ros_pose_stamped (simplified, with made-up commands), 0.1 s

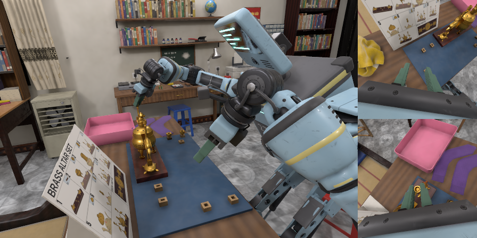R 608 -411 254, 40 -41 -82, -71 -70 0, 15. L 515 212 275, 40 -41 -82, -71 -70 0, 40. Base. Camera 695 637 533, -26 -90 -34, -95 29 -5
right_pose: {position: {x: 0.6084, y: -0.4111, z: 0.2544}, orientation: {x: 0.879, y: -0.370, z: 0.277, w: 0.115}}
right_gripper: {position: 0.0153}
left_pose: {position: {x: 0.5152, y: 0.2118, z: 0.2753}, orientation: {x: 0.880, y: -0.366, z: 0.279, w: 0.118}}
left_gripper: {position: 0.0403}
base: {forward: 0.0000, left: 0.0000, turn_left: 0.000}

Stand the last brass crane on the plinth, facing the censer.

right_pose: {position: {x: 0.6084, y: -0.4111, z: 0.2538}, orientation: {x: 0.880, y: -0.370, z: 0.276, w: 0.114}}
right_gripper: {position: 0.0000}
left_pose: {position: {x: 0.5154, y: 0.2118, z: 0.2752}, orientation: {x: 0.880, y: -0.366, z: 0.278, w: 0.118}}
base: {forward: -0.0002, left: 0.0000, turn_left: 0.000}
